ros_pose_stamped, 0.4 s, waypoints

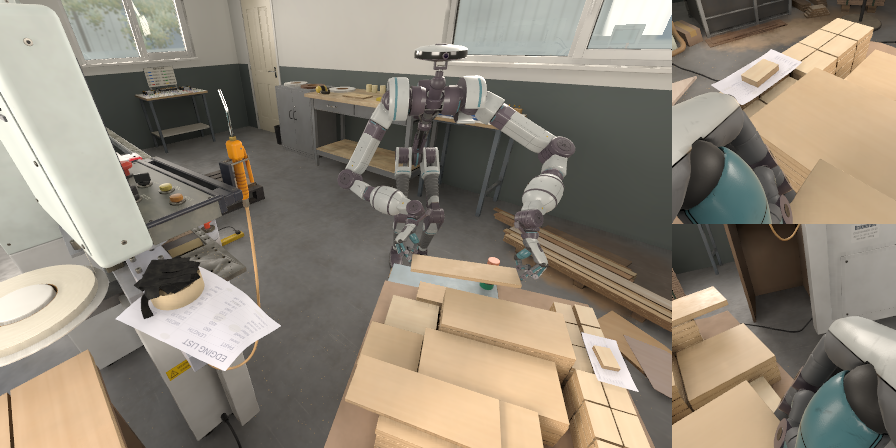R 681 -133 556, 59 30 -75, 44 -90 -1, 0, tips 30 55 100, 24 71 157, 8 55 93. L 799 311 564, 19 -43 -88, -78 -61 13, 0, tips 29 -55 100, 25 -64 155, 9 -55 93. Base. Camera 1839 -392 1461, -85 -7 -52, -7 100 -3
right_pose: {position: {x: 0.6808, y: -0.1329, z: 0.5564}, orientation: {x: -0.913, y: -0.208, z: -0.341, w: 0.085}}
right_gripper: {position: 0.0000}
right_thumb: {thumb_x: 0.0301, thumb_y: 0.0546, thumb_z: 0.0998}
right_index: {index_x: 0.0239, index_y: 0.0711, index_z: 0.1566}
right_middle: {middle_x: 0.0083, middle_y: 0.0547, middle_z: 0.0934}
left_pose: {position: {x: 0.7989, y: 0.3111, z: 0.5637}, orientation: {x: 0.879, y: -0.410, z: 0.182, w: 0.162}}
left_gripper: {position: 0.0000}
left_thumb: {thumb_x: 0.0293, thumb_y: -0.0548, thumb_z: 0.0997}
left_index: {index_x: 0.0251, index_y: -0.0639, index_z: 0.1549}
left_middle: {middle_x: 0.0089, middle_y: -0.0546, middle_z: 0.0934}
base: {forward: 0.0000, left: 0.0000, turn_left: 0.000}

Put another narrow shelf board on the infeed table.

right_pose: {position: {x: 0.6997, y: -0.1670, z: 0.5774}, orientation: {x: -0.901, y: -0.244, z: -0.343, w: 0.107}}
right_thumb: {thumb_x: 0.0300, thumb_y: 0.0545, thumb_z: 0.0998}
right_index: {index_x: 0.0329, index_y: 0.0339, index_z: 0.1411}
right_middle: {middle_x: 0.0082, middle_y: 0.0547, middle_z: 0.0933}
left_pose: {position: {x: 0.7871, y: 0.2496, z: 0.5802}, orientation: {x: 0.884, y: -0.395, z: 0.188, w: 0.168}}
left_thumb: {thumb_x: 0.0293, thumb_y: -0.0549, thumb_z: 0.0997}
left_index: {index_x: 0.0320, index_y: -0.0306, index_z: 0.1389}
left_middle: {middle_x: 0.0089, middle_y: -0.0539, middle_z: 0.0942}
